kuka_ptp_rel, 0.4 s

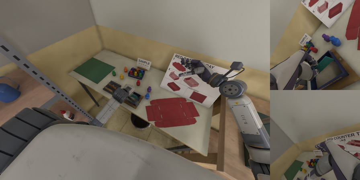R joints 31 40 -27 111 -105 38 -123, 572 -81 346, 3 96 -29, 100 -1 8, 96, tips 15 -12 123, 21 106 124, 4 106 125, -13 107 122, -28 104 102. L joints -6 14 -15 121 -6 -69 8, 476 202 63, 17 19 -97, -98 17 -14, 0, tips 15 -40 124, 24 -52 125, 6 -53 125, -10 -42 56, -22 -42 51. Torso joints 772. Base. Camera 118 25 674, 54 20 -81, 35 -94 0

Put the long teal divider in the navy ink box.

R: PTP_REL {A1 0.06, A2 -0.07, A3 -0.06, A4 -0.06, A5 -0.08, A6 0.03, A7 0.03}
L: PTP_REL {A1 -0.28, A2 -0.31, A3 -0.73, A4 -0.61, A5 -1.90, A6 0.81, A7 0.12}
